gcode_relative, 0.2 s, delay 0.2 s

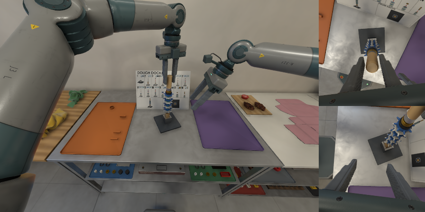R 571 -158 258, 6 42 -91, 99 -12 0, 74. L 660 -38 327, 0 0 -100, 44 -90 0, 37. Base. Head 1 40. Camera 142 0 588, 77 2 -64, 2 -100 0

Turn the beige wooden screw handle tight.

T2 G91 G1 X-0.2 Y-0.4 Z0.0 A-0.1 B0.3 C21.3 S36.7
